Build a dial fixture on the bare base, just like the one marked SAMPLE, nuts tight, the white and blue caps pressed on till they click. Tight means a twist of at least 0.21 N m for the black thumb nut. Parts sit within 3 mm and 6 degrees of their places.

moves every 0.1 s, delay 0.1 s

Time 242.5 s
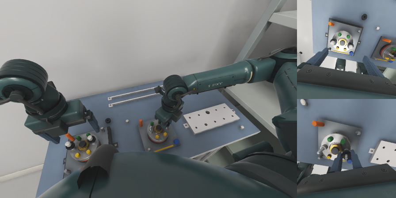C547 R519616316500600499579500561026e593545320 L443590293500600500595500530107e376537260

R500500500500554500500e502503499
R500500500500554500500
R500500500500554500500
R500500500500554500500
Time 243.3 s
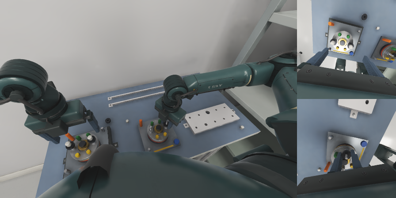C547 R519616316500600499561499421026e593548319 L444590293500600500595500530107e376537260

R500500500500554500500
R500500500500555500500
R500500500500555500500
R500500500500555500500e502503499
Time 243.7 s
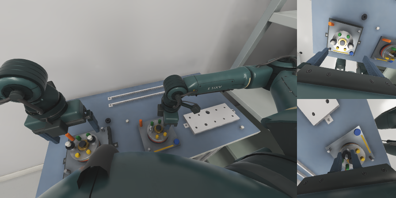C547 R519616316500600499487500401026e594551319 L443590293500600500595500530107e376537260

R500500500500555500500
R500500500500556500500
R500500500500556500500
R500500500500543500500e502503499
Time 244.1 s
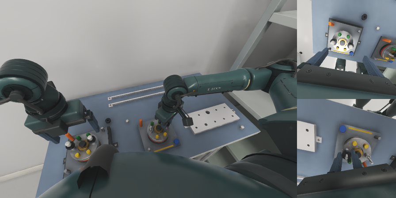C547 R519616316500600499421500438027e594553318 L443590293500600500595500530107e376537260

R500500500500523500500
hold
hold
hold
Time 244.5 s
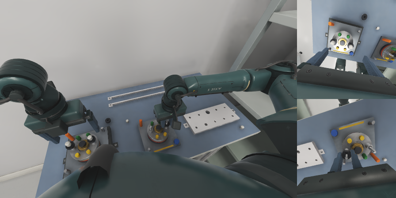C547 R519616316500600499404500472026e594554318 L443590293500600500595500530107e376537260

hold
R500500500500523500500
R500500500500545500500
R500500500500555500500e500504499
R500500500500552500500
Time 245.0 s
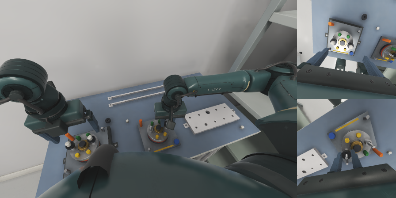C547 R519616316500600499400500501027e594555317 L443590293500600500595500530107e376537260

R500500500500534500500
hold
hold
hold
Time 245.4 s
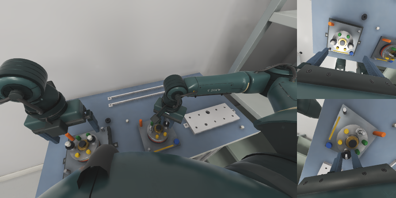C547 R519616316500600500412501548026e594556317 L443590293500600500595500530107e376537260

hold
R500500500500501500514
R500500500500501500508
hold
hold
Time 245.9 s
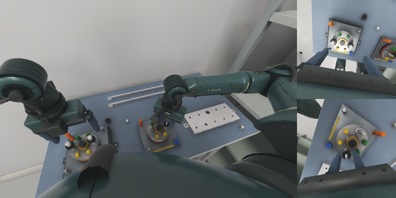C547 R519616316500600500413500549034e594556317 L443590293500600500595500530107e376537260

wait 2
R500500500500479500500 L501503514500498500460
R500500500500458500500 L502506530500496500460
R500500500500448500500 L504510544500495500460
R500500500500447500500e499493502 L505512550500494500460
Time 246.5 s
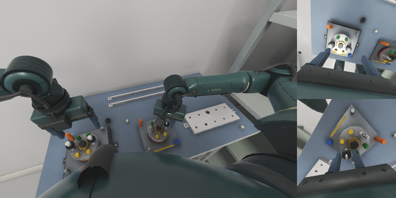C547 R519616316500600500402500522034e594556317 L444591299500600500594500533092e378538263

R500500500500446500500 L505513554500493500460
R500500500500447500500 L504516553501493500467
R500501500500447500500 L504525548501494500500
R500500500500447500500e499493502 L503536540501495500500
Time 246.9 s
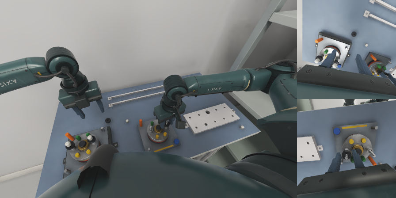C547 R519616316500600500414500449034e594554318 L446596321500600500591500542056e387541274

R500500500500447500500 L502546526
R500500500500447500500 L501549512501498500500e510520506
R500500500500447500500 L500543504
R500500500500448500500 L500532501
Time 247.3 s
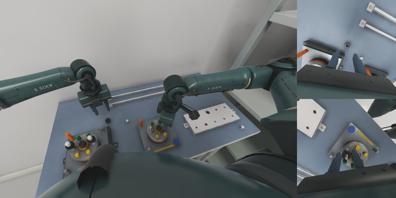C547 R519616316500600500474500403034e594551319 L447614332500600500589500546041e395549280

R500500500500447500500 L500521500
R500500500500447500500e498492502 L501513500
R500500500500447500500 L500506500
R500499500500446500500
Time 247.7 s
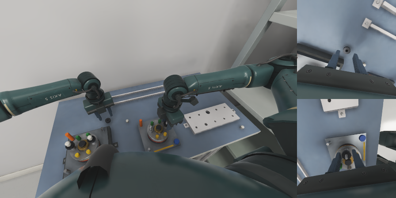C547 R519616316500600500547499412034e594549319 L447624333500600500588500547041e396553280

R500500500500446500500
R500498500500451500500
R500487500500469500500
R502474500500487500500
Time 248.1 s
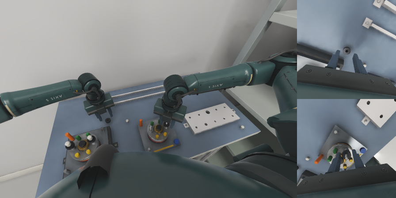C547 R519616316500600500595500468034e593547319 L447624333500600500588500547041e396553280

R514467505500496500500
R528467509500496499500
R540475513500495500500
R547483515500494500500
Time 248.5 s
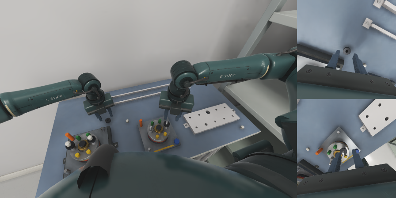C547 R525604318500600500598500482034e600541315 L447624333500600500588500547041e396553280

R549486516499493500500
R546487515499493499500
R536490512500494499500
R527494509500496499500
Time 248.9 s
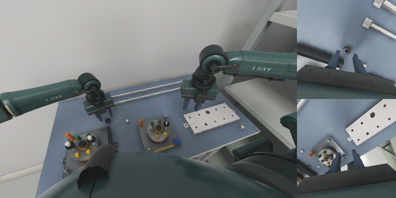C547 R544597324500600499600500491034e615539299 L447624333500600500588500547041e396553280

R518496506
R512497504500499500500
hold
hold
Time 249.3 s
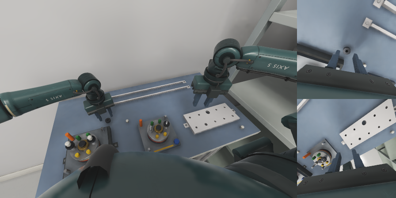C547 R553595327500600499600500495034e620539292 L447624333500600500588500547041e396553280

hold
R500500500
L500501500500502500500
L500506500500507500500
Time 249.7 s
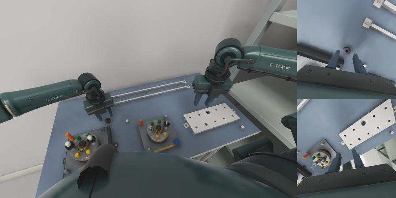C547 R553595327500600499600500496034e620539292 L447624333500600500588500547041e396553280

L500511501500513500500
L500513501500516500500
L500513501500516500500
L500513500500510500500
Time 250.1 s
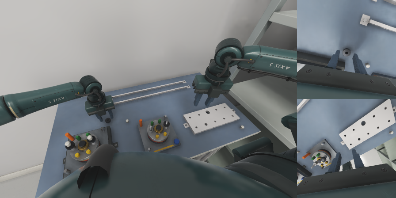C547 R553595327500600499600500496034e620539292 L447628333500600500595500532041e397555280

L500513500500504500500
L500508500
hold
L500500500
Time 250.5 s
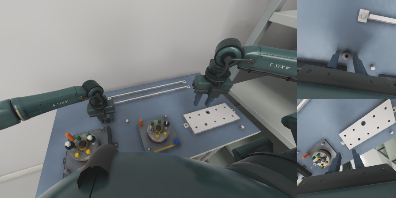C547 R553595327500600499600500496034e620539292 L447633333500600500597500523041e398557280

L500500500500500500460
hold
hold
hold
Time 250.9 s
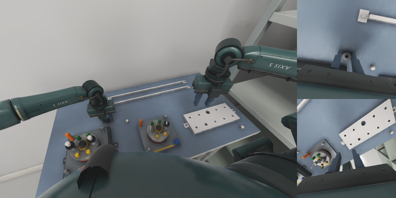C547 R553595327500600499600500496034e620539292 L447633333500600500597500523027e398557280

hold
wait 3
L500487500
L501474499
L506460498500499500500
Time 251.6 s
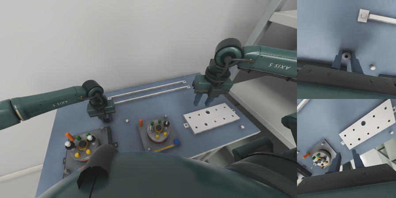C547 R553595327500600499600500496034e620539292 L447631333500600500597500523026e397556280

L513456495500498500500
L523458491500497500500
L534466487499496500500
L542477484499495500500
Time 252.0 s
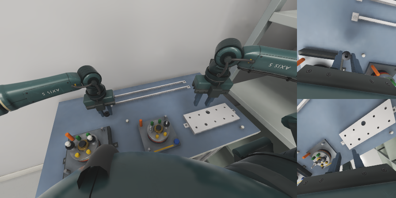C547 R553595327500600499600500496034e620539292 L452614331500600501597500526026e397548281

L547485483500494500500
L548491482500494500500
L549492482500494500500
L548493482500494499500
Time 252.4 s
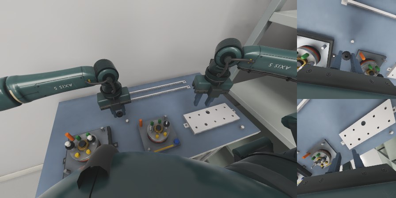C547 R553595327500600499600500496034e620539292 L470607324499600501594500533026e405546287

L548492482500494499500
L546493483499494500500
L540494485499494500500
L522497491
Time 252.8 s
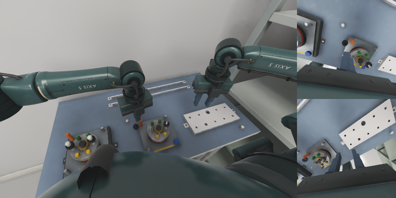C547 R553595327500600499600500496034e620539292 L490604316500600500591500542000e419545293

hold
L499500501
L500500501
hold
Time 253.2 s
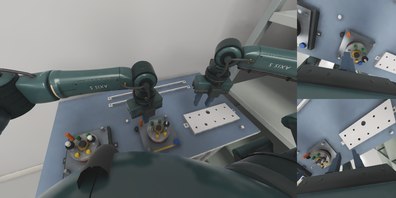C547 R553595327500600499600500496034e620539292 L496603314500600500590500545000e424545295

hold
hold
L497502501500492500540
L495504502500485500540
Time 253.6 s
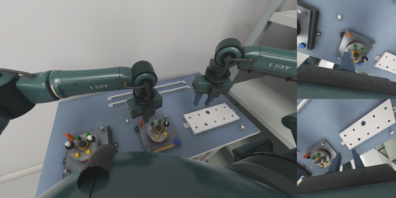C547 R553595327500600499600500496034e620539292 L496603314500600500590500544000e424545295

L494505503500481500540
L494505503500481500500
L493505503500481500500
L493505503500481500500
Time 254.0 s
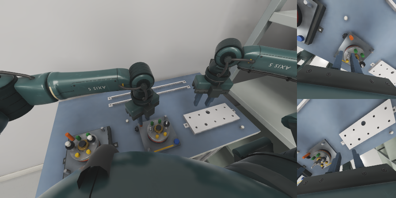C547 R553595327500600499600500496034e620539292 L494605315500600500576500565028e422546294

L494505503500481500500
L494505503500481500500
L494505503500480500500
L494505503500481500500
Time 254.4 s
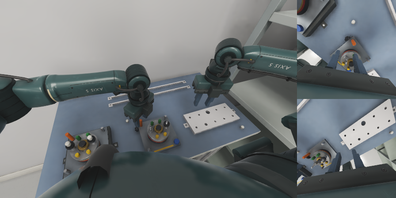C547 R553595327500600499600500496034e620539292 L491607316500600500556500583041e420548293

L494505502500481500500
L494505502500481500500
L494505503500481500500
L494506503500481500500
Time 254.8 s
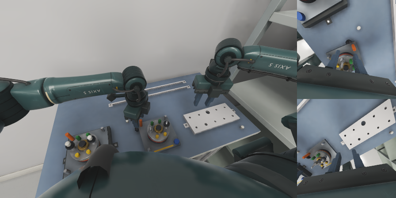C547 R553595327500600499600500496034e620539292 L489609317500600500530500595041e418549292

L493507503500481500500
L494508503500482500500
L494509503500482500500
L494511502500482500500
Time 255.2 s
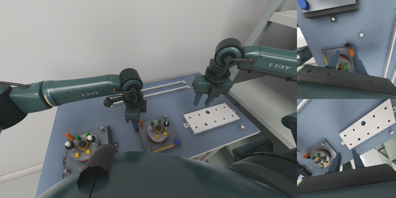C547 R553595327500600499600500496034e620539292 L486612319500600500503500600041e417551292

L494515502500483500500
L495517502500485500500
L497515502500490500500
L499511501
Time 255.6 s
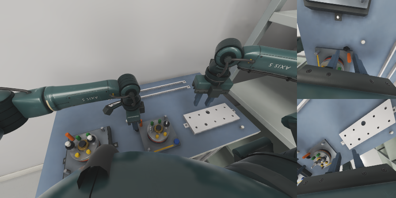C547 R553595327500600499600500496034e620539292 L484618320500600500479500598041e415555290

L500506500500499500500
hold
L500500500
hold
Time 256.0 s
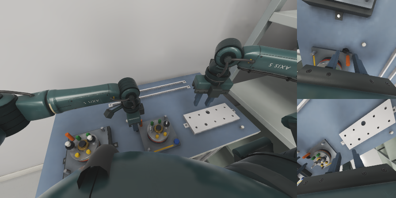C547 R553595327500600499600500496034e620539292 L483621320500600500475500597041e415556290

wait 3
L499508500
L499515499
L499517499
L500513500
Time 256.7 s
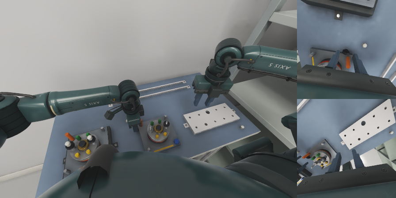C547 R553595327500600499600500496034e620539292 L483624320500600500475500597041e415558290

L500512500
L500512500
L500512500
L500511500
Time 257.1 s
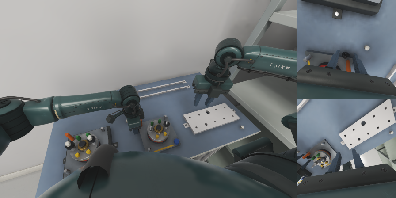C547 R553595327500600499600500496034e620539292 L483629320500600500475500597041e416561289

L500507500
hold
hold
L500499500500500500460
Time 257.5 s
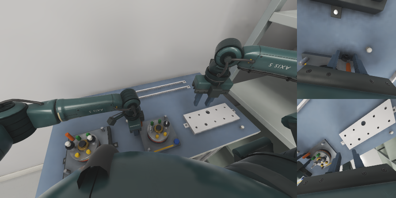C547 R553595327500600499600500496034e620539292 L483632320500600500475500597041e417562289

hold
hold
L500500500
hold
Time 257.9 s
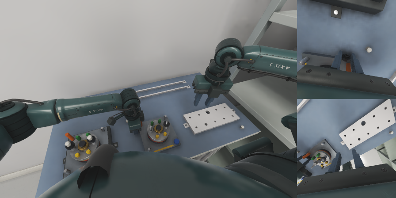C547 R553595327500600499600500496034e620539292 L483632320500600500475500597027e417562289

hold
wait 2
L500488500
L498476501
L492464506500499500500
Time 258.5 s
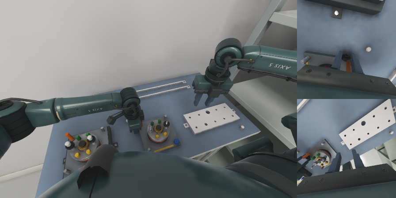C547 R553595327500600499600500496034e620539292 L483629320500600500475500597026e416561289

L483462510
L473471518500498500500
L464487523
L459500526500498500500
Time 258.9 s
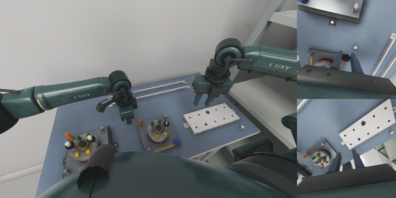C547 R553595327500600499600500496034e620539292 L475616325500600500473500596026e411554289

L459509526500498500500
L465520522
L473527517500499501500
L483526511
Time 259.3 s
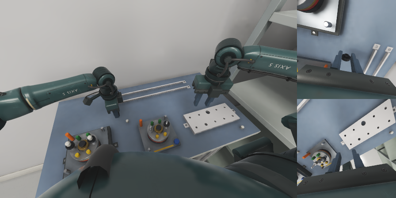C547 R553595327500600499600500496034e620539292 L459621335500600500471500596026e405554286

L492522505
L498516502
L499511501
L500508500
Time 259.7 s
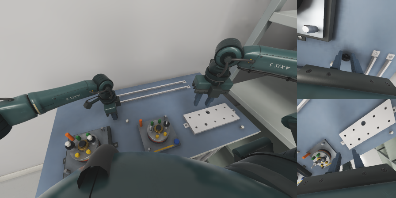C547 R553595327500600499600500496034e620539292 L456630338499600500471500596026e405558285

L500506500
L500504500
L500503500500499500515
hold
